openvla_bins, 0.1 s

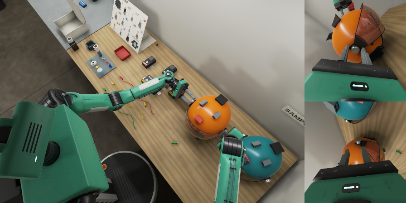R 368 161 941, 32 -7 94, -61 75 26, 38. L 232 -8 1153, 61 67 -43, -30 69 66, 38. Base. Camera 1205, -12 -45 -89

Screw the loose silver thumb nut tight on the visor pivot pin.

128 128 128 128 128 128 88 121 120 129 125 126 129 89 128 128 128
